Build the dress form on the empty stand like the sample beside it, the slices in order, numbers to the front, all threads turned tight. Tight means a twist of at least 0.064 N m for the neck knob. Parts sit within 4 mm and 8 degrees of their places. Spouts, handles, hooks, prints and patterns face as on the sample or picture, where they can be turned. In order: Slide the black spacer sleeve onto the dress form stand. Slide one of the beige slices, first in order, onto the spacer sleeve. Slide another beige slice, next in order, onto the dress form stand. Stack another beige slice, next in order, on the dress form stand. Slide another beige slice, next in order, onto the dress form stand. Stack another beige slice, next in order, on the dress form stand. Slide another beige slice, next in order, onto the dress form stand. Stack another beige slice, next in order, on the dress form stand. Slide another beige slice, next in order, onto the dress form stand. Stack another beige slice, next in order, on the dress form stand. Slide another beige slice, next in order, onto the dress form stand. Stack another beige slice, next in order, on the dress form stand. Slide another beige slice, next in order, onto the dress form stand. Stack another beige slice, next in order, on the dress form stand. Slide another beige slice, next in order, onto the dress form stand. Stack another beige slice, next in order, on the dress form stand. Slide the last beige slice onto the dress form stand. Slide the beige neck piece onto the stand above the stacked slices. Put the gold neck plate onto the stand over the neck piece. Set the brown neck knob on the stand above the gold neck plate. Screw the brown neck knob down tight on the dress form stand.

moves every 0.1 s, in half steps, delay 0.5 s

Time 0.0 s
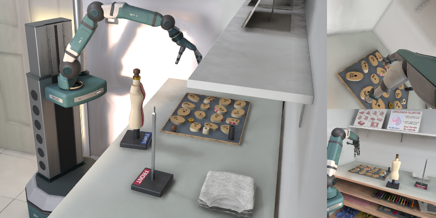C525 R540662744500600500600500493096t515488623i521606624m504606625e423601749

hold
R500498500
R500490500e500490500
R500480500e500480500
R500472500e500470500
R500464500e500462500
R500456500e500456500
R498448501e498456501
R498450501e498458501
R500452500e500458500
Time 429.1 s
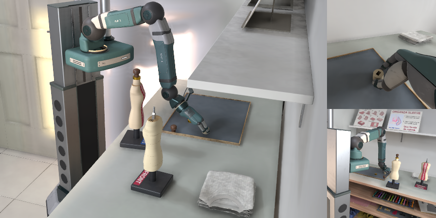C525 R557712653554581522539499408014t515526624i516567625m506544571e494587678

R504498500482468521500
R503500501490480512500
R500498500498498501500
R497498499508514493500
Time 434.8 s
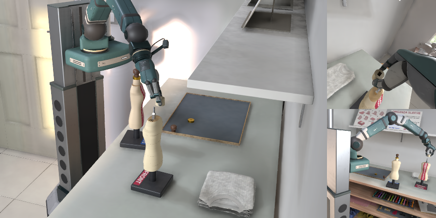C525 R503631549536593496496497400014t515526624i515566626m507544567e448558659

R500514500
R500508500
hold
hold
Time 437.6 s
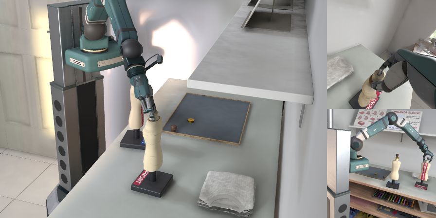C525 R499645552537593495493498400024t515519625i515574626m507544571e448560657

Rt500487501i500515502
Rt500476501i500522501
Rt500473498i500525497
Rt500480497i501517497
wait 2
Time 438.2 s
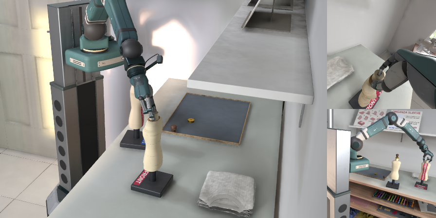C525 R499645552537593495493498400024t515520625i515575625m507544574e448560657

hold
R500486500t500506501i500495501
R500468500t500511501i499489501
R500448500t500514501i499487501
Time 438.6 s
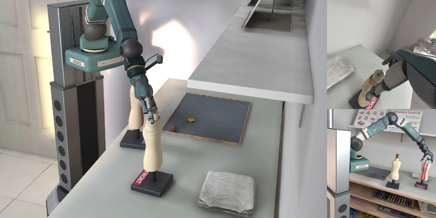C525 R499645552537593495493498400069t515490624i515604624m507544574e448560657

R500438500t500512497i500487494
R501442502t500511491i500487488
R501456504t500513483i501488483
R507480519502498499500i501491488
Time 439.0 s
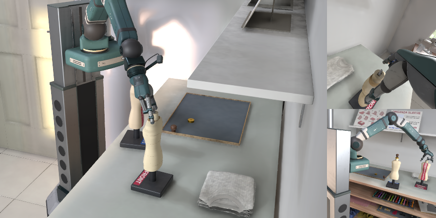C525 R499645552537593495493498400069t515489623i516604624m507544574e448560657

R515500535501496502500t500504492i501497494
R524518553501492502500t500504497i500498499
R530528568501488502500t500500501
R534538581500486504500t500502500i500496499m500500498
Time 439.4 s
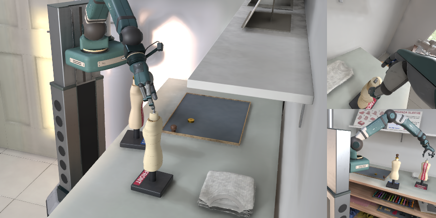C525 R499633552537593495493498400042t515507621i515584620m507544574e447556660

R537542589500482504500t500500499i500499500m500500501
R538546590500482506500t500502499i500498499m500500499
R538548590500480506500t501501499i500501501m500500501
R538550590500480506500t501502499i500501500
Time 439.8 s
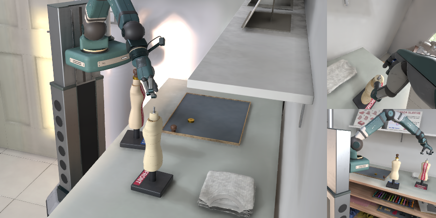C525 R502632559537593497497498400029t516516608i516576608m507544574e447552664

R536550591500478506500t500501499
R535550589498478507500
R533552590498476507500
R532554591498476507500
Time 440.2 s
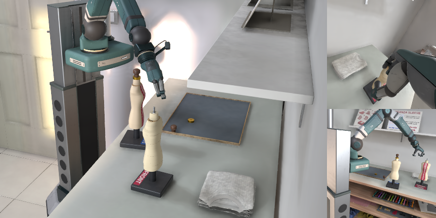C525 R510642579533594501511498401026t516518607i516574607m507544573e450547672

R532554591498476507500
R530556591496474508500
R528556592496474508500
R528556592496474508500
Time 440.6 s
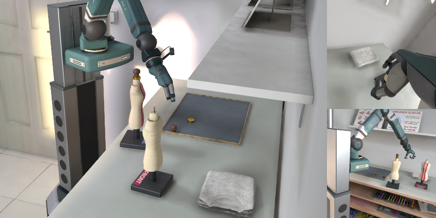C525 R516652596529596505524497403025t516519606i516575607m507544574e452546676

R530556591496474508500
R530556591496472506500
R528554592496472506500
R529554594496472506500
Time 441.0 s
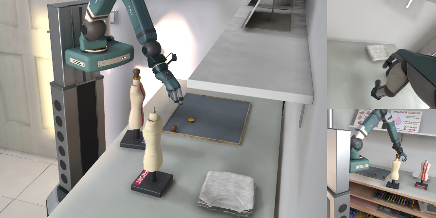C525 R522663615522597507542497409025t516519606i516575607m507544574e458547679

R531552595495470504500
R531550595495470504500
R531550595495470504500
R531552595495470504500
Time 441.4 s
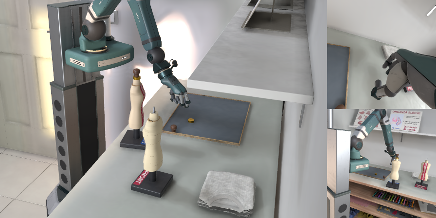C525 R527676634515599507559497420025t516519606i516575607m507544574e465550681

R530552593497472503500
R529556589496474501500
R529560583496476501500
R523558568498482501500
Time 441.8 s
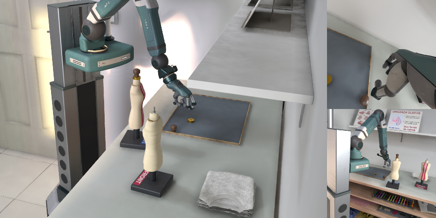C525 R533687653510599506576496435025t516519606i516575607m507544574e475555685

R517554551500488500500
R509544531500494500500
R504532516500496500500
hold
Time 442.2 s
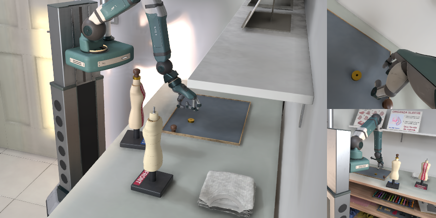C525 R539700674506600504589496454025t516519606i516575607m507544574e489565692

R499504503
hold
R500500500
R501500497
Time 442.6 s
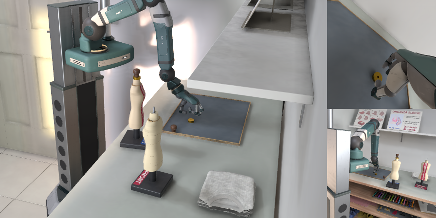C525 R542710683505600504592497462025t516519606i516575607m507544574e494572694

R502502489500502500500
R502504482500504500500
R501512485
R501518491499502498500
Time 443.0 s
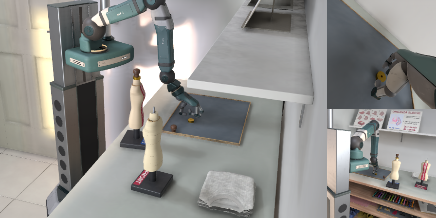C525 R542712684505600504593497462025t516519606i516575607m507544574e495574694

R500520496
R499518498
hold
R500504500
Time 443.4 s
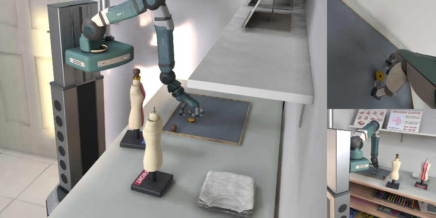C525 R543713682505600504592497461025t516519606i516575607m507544574e495575693

R500500500
Rt501504500i501495500
hold
Rt501504500
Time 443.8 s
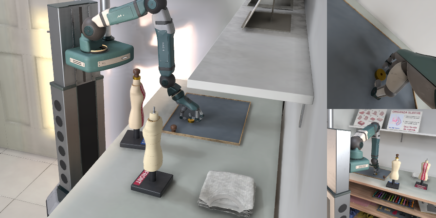C525 R543717681506600504592496460025t516519606i516575607m507544574e497579692

Ri500495500
Ri500495500
Rt500503500i500495500
Rt500503500i500495500
Rt500499500i500499500
